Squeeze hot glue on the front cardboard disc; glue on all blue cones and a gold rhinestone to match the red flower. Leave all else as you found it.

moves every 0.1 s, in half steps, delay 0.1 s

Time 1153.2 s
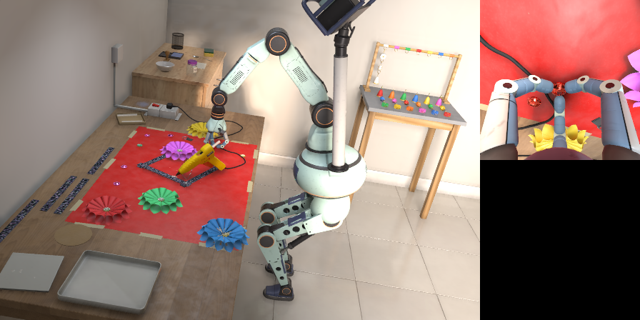C527 R501743747500600501402500518020t500480632i515508632m484508632e554612745

hold
R500506500
R500510500
R500510500
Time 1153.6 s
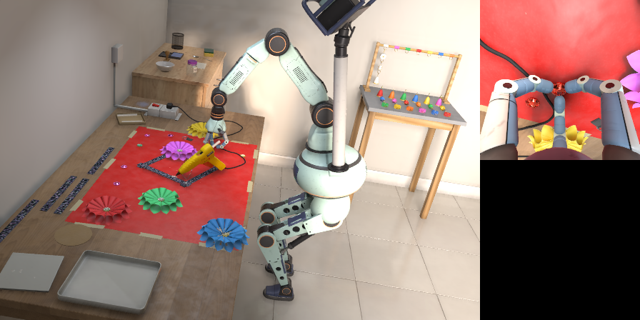C527 R501744746500600501402500518020t500480632i515508632m484508632e554612745

R500508500
hold
R500502500
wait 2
Rt500501499i499499499m501499499
Rt500499500i499500500m501500500
Rt500498500i502501500m498501500
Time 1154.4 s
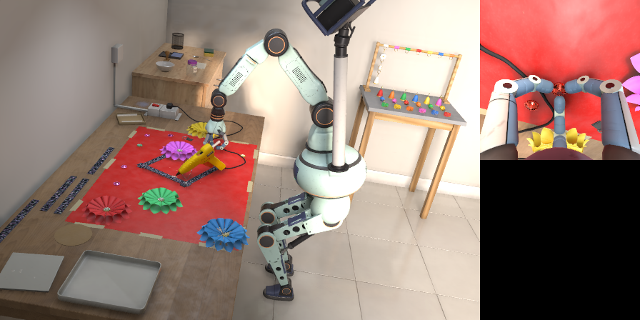C527 R501745746500600501402500518020t500480632i515508632m484508632e553613745

Rt500495500i504502500m496502500
Rt500496500i505503500m495503500
Ri505503500
hold
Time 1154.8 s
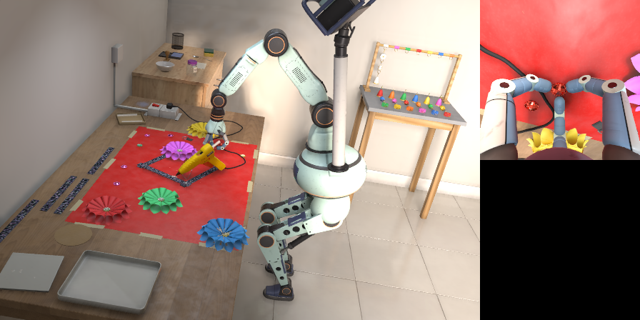C527 R501746746500600501402500518029t500476632i519510632m481510632e553613745

hold
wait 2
R500498500
R500494500
R500490500
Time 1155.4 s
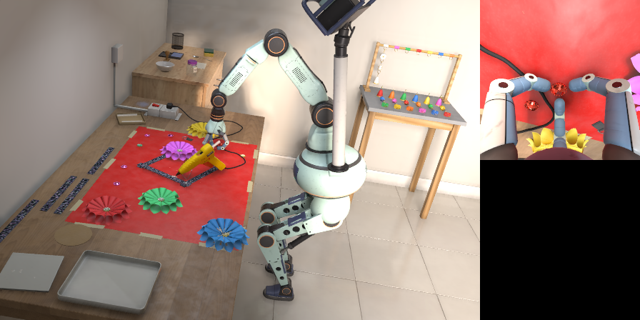C527 R501745746500600501402500518032t500475632i521511632m479511632e554613745

R500484500t500500501
R500484500i500501501m499501501
R500490500
hold
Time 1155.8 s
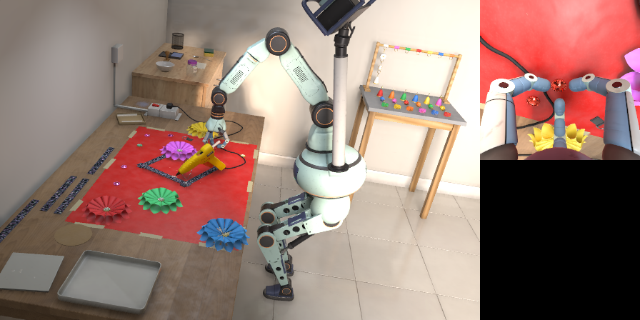C527 R501742746500600501402500518033t500475633i521512632m479511632e555611745

hold
hold
R500492500
R499478502
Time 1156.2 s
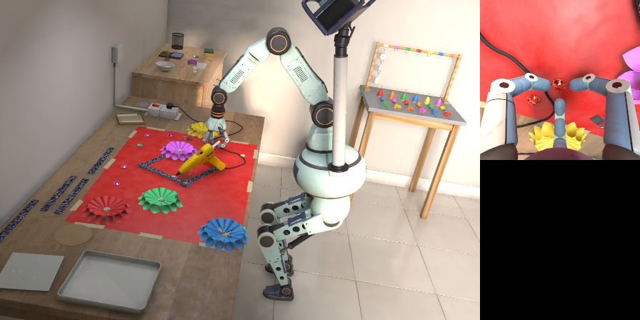C527 R501741746500600501402500518033t500475633i521512633m479512633e556611745

R498448506
R496424509500502500500
R499446508
R501482503
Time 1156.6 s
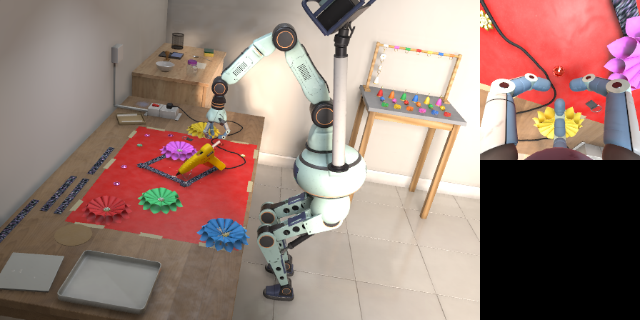C527 R500729748500600500402500519033t500475633i521512633m479512633e562605745

R500500500
hold
R497498507500502500500t500494500i505503500m495503500
R484488550500520500500t500490505i515509512m485509512
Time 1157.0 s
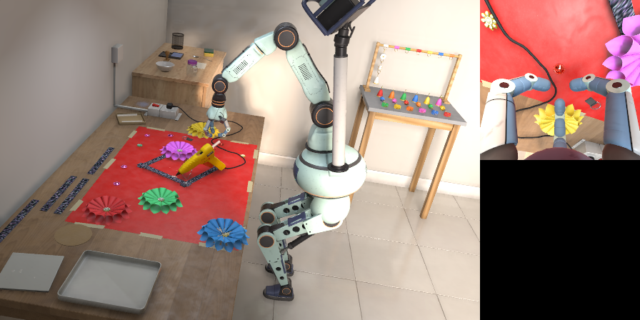C527 R500729748500600501402500519035t500474633i522513633m478512633e563605745

R470480596500542500500t500486511i514508511m487508511
R461482620500558500500t500488510i511506509m489507509
R460488622500562500500t500493506
R460494622500560500500t500496503
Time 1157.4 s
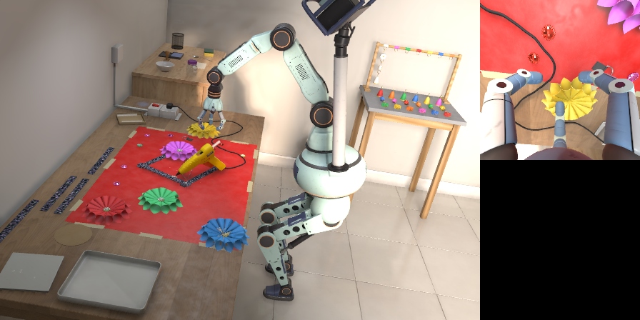C527 R493725772501600500417500555066t500460644i536521644m464521644e559609754

R464500617501556503500t500499500
R475524585502536501500t500500499
R485544548502518501500t500500499
R493540519t500499500
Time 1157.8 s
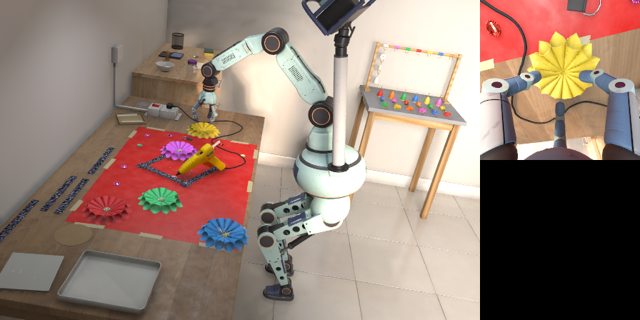C527 R487730791501600500436501577067t500459644i536521644m464521644e552617763

R499522504
R500508500
R501504498500500500500
hold
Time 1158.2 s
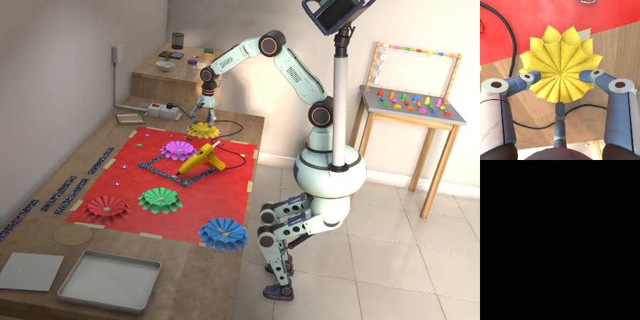C527 R487733791500600500437500577068t500458644i536521644m464521644e551619763

R500500500
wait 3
R498504499
R498508499
R498510499
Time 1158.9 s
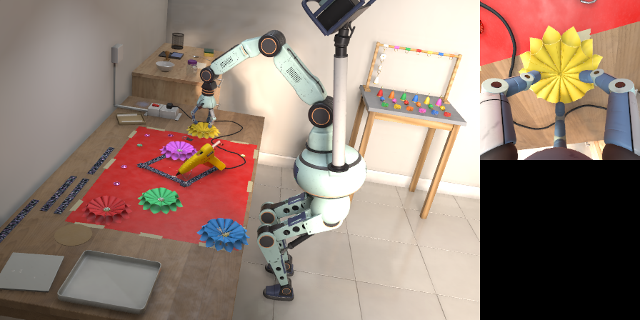C527 R486734791500600500437500577068t500458644i536521644m464521644e551619763

R499508497
R499508497
R500508500
R500508500
